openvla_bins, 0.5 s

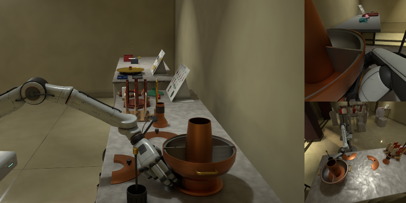R 78 311 1284, 64 73 23, 5 26 -96, 64, tips 22 22 177, 33 107 178, 9 107 178, -14 61 79, -31 59 72. Base. Camera 688, -1 -96 -27

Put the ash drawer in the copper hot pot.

131 129 128 128 128 128 92 126 109 132 128 138 130 128 137 130 128 128 128 128 128 128 128 128 128
